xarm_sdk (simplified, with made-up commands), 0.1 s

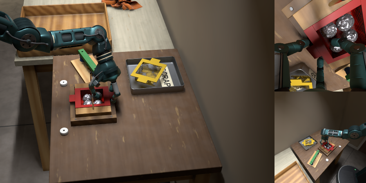R 576 -174 51, -1 1 -100, 6 100 1, 59, tips 0 -37 152, 32 19 153, -33 19 152. Base. Camera -142 -1124 1061, 52 56 -64, 75 -66 2
arm.set_servo_cartesian([576.4, -173.9, 50.6, 179.2, -0.8, 176.6])
arm.set_gripper_position(339)
arm.move_thumb(0.0, -37.5, 152.0)
arm.move_index(32.3, 18.6, 152.6)
arm.move_middle(-33.5, 19.3, 152.2)
base.move(0.0, 0.0, 0.0)

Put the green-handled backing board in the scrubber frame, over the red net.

arm.set_servo_cartesian([576.3, -173.6, 58.9, 179.6, -0.3, 176.6])
arm.set_gripper_position(341)
arm.move_thumb(0.0, -37.4, 152.1)
arm.move_index(31.9, 18.4, 152.2)
arm.move_middle(-33.0, 19.5, 152.2)
base.move(-0.1, 0.0, 0.0)
